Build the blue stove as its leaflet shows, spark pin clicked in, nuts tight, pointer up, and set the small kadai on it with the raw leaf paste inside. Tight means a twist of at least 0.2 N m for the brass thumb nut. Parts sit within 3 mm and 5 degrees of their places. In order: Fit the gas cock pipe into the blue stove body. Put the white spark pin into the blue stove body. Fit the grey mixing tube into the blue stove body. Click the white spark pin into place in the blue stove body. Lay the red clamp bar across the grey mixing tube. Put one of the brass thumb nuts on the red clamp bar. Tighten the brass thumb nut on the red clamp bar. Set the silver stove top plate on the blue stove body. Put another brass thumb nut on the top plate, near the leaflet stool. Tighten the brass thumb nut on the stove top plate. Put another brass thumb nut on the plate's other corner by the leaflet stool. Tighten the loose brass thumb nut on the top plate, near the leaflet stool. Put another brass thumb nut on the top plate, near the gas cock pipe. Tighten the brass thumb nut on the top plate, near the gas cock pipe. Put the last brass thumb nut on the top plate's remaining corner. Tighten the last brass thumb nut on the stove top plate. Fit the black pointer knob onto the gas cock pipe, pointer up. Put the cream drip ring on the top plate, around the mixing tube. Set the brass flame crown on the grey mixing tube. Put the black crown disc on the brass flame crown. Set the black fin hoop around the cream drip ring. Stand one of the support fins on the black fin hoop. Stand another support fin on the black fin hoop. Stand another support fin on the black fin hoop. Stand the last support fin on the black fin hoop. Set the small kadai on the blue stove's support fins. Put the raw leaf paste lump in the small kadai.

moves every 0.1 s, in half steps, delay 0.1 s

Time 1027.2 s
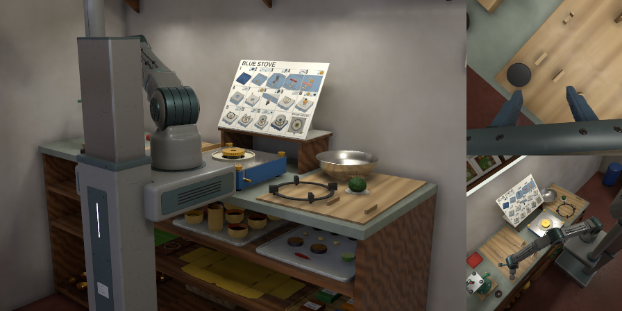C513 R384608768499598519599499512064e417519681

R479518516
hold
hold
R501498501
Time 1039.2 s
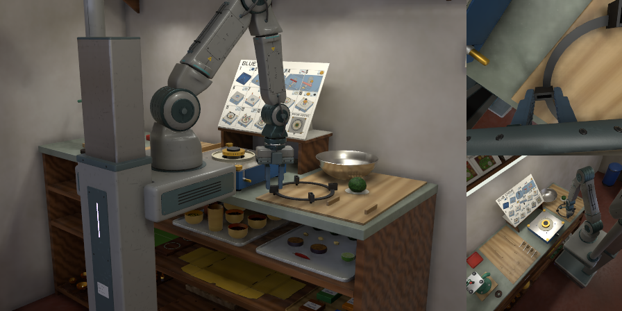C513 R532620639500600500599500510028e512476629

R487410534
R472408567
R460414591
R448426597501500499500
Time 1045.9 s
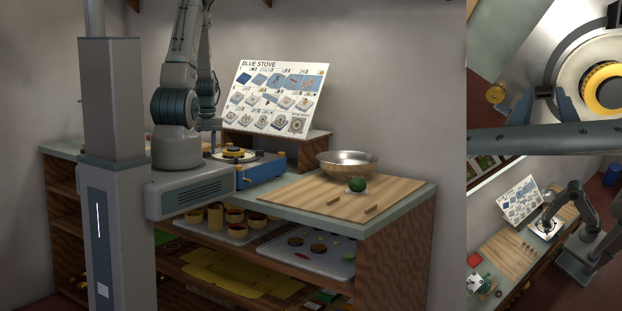C513 R476603695500600499600500509034e471470650

R545480595500472500500
R558502622499464501500
R559506626500462500500
R559506626503462500500
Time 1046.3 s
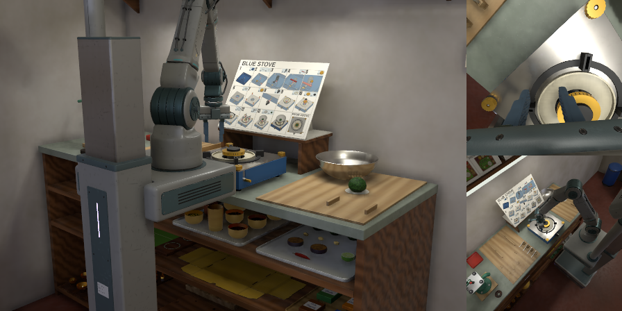C513 R484597712500600499597501526042e476473654

R556506623503464500500
R547512598503470500500
R534514569501480499500
R516510535501490499500
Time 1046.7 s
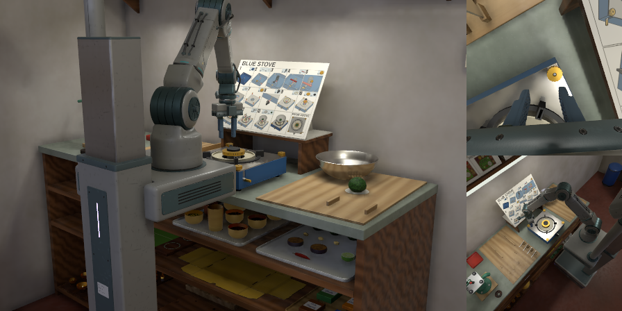C513 R495599736500600499587501549042e485486667

hold
R500500500
hold
R500504500
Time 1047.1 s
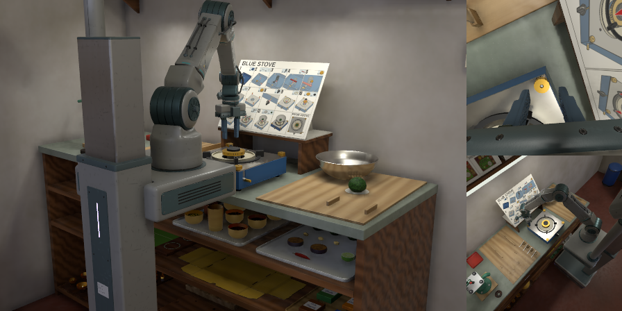C513 R497600740500600500585500553042e486490670

R496518502
R492534500
R493536502
R497528500
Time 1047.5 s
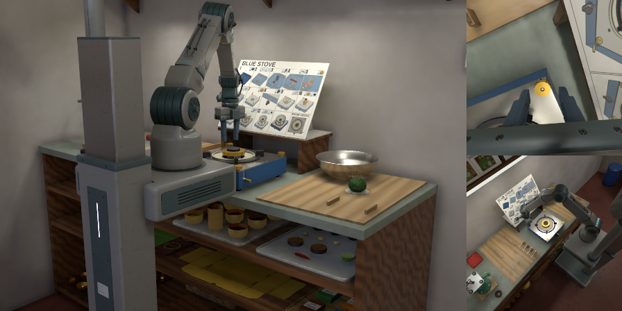C513 R496604740500600500585500553042e486491671

R500518500
R500512500
hold
hold
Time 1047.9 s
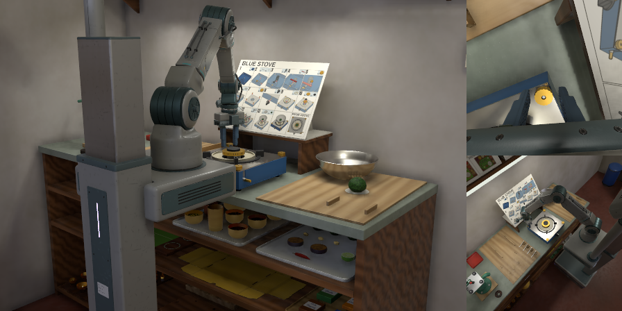C513 R496608740500600500585500553042e486494673

R500500500500500500460
R500500500500500500460
R500500500500500500460
hold
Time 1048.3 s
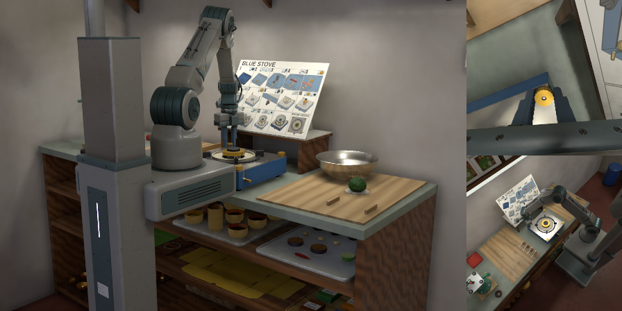C513 R496608740500600500585500553024e486494673

hold
hold
R501500499500518500500
R501500499500538500500
R500500500500550500500
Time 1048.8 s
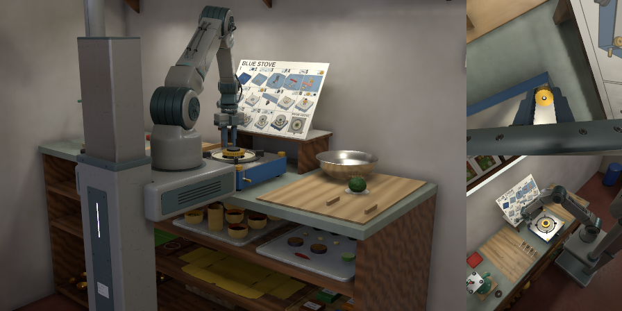C513 R496608740500600500588500547025e486494673

R500500500500550500500
R501500501500550500500
R501500501500546500500
R501500501500530500500
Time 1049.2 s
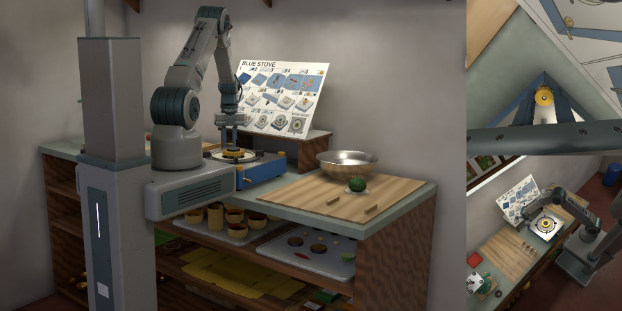C513 R496608740500600500599500513025e483493674

hold
hold
R501500499500500500515
R501500499500500500514
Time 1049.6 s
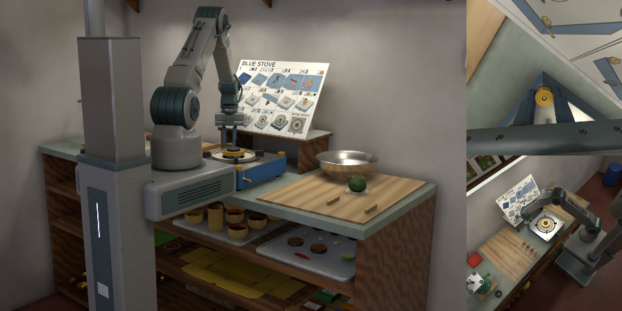C513 R496608740500600500600500504025e482493674

hold
hold
R499494501
R500468500
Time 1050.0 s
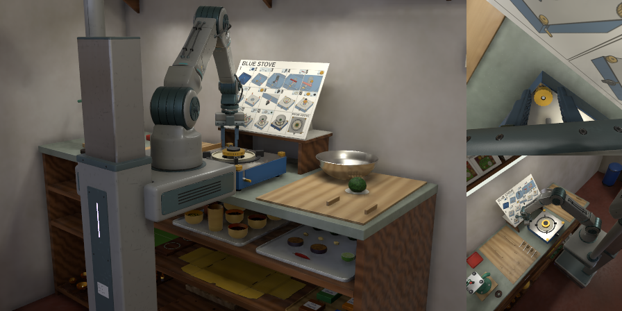C513 R496608740500600500600500504038e482493674

R493444499500498500500
R459448488500486500500
R417470476499472499488
R390490467499462499500
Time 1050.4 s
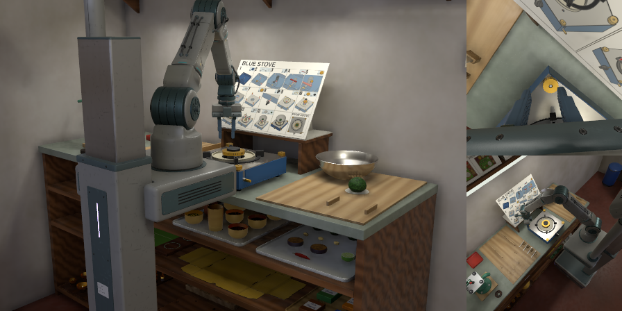C513 R491599739500600500599500510038e480488670

R379500464499458499500
R378506463497456500500
R376508464497456500500
R376508464497456500500
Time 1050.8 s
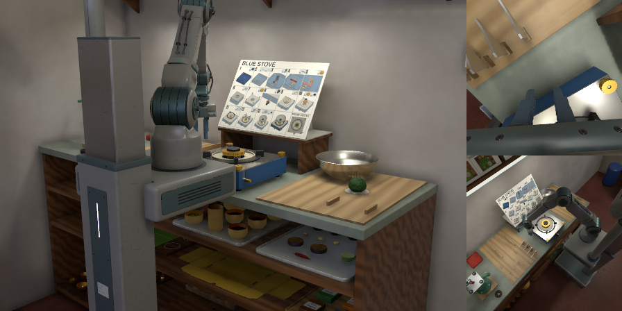C513 R466599732501600499592500540026e470482667

R376506464499456499500
R378506466499456499500
R385510467497458500500
R413518475497470500500
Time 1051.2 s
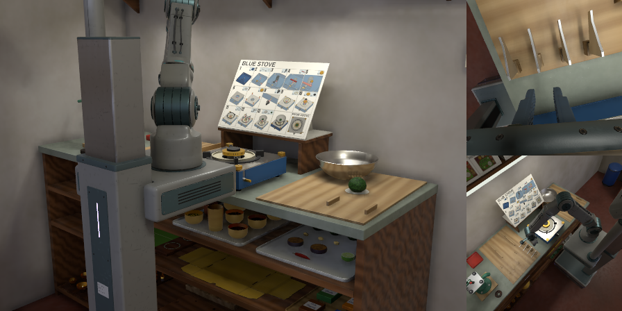C513 R440601725503600498575499566026e459481666

R447524483499482499500
R477516492500492500500
R491506497
hold
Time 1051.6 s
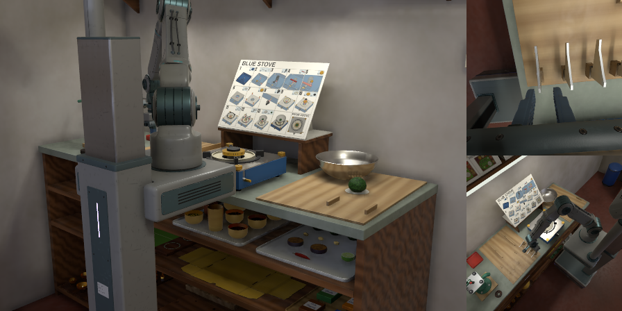C513 R430605722503600498566500575026e453482668

hold
R492510500500498500500
R483522500
R484530499
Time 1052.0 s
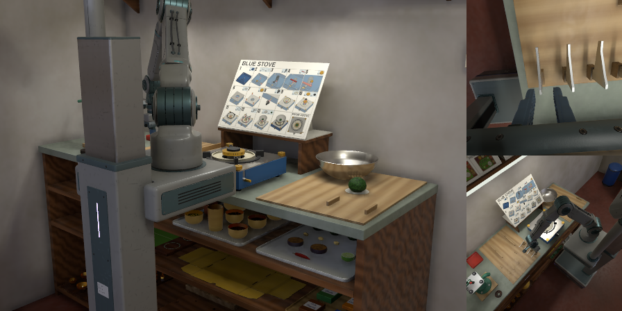C513 R429606722503600498566500575026e453483668

R493530499
R501530499
R503528500
R500524500
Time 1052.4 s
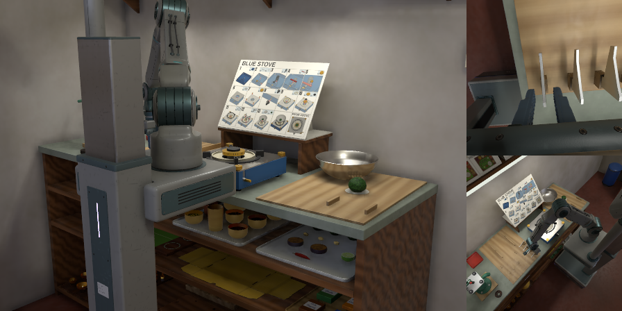C513 R427612722503600498566500575026e451486671

R500516500
R500508500
hold
hold
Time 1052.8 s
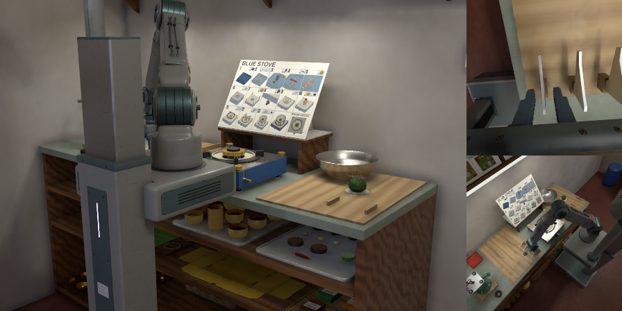C513 R427615722503600498566500575026e450489673

R500500500500500500474
hold
hold
hold
hold
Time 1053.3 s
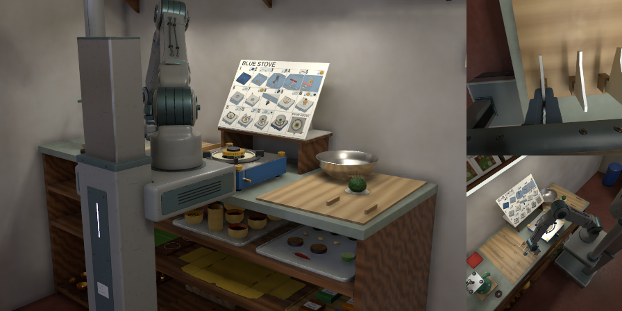C513 R427616722503600498566500575003e450489673

hold
R500468500
R504438498500502500500e505464466
R527416484500508500500
R553414465500516500500
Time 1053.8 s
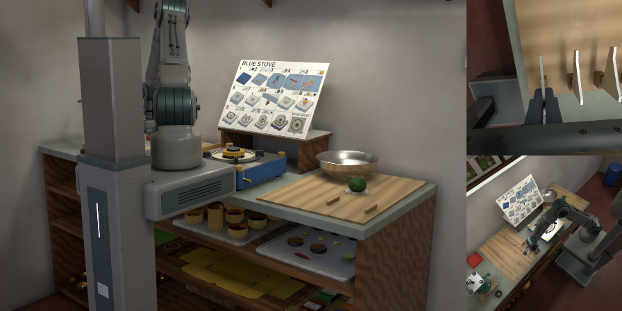C513 R427609722503600498566500575003e451485670

R575418450501522501500
R586428442501526501500
R595442439501528501500
R599454437500530500500
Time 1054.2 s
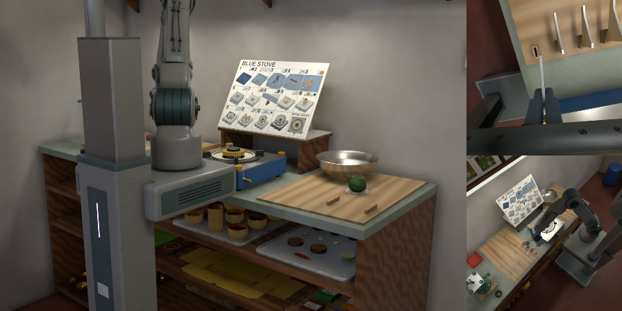C513 R441593713502600499576500565003e458472654

R603466433500532500500
R603474433500534500500
R606478433501532499500
R607480434503532500500
